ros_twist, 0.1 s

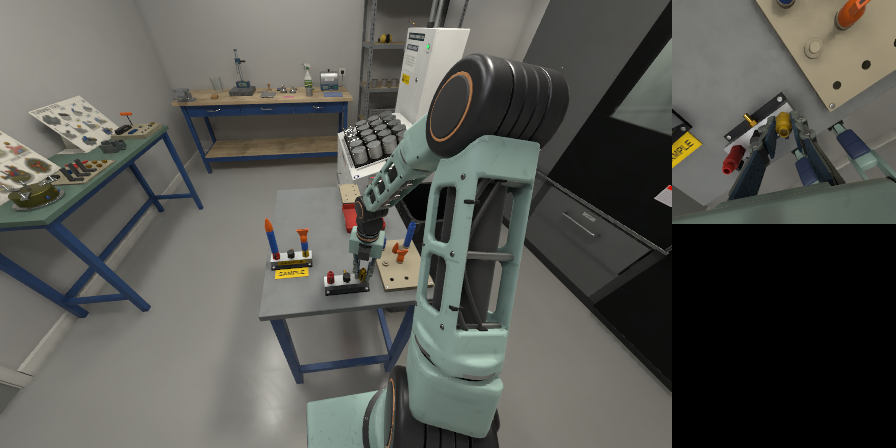R 439 -26 37, 0 0 -100, -40 -92 0, 24. Base. Camera 3 124 663, 74 -10 -67, -14 -99 0

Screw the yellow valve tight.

twist: {linear: {x: 0.000, y: 0.000, z: 0.000}, angular: {x: 0.00, y: 0.00, z: -2.15}}
gripper: {position: 0.000}
cmd_vel: {linear: {x: 0.000, y: 0.000}, angular: {z: 0.00}}
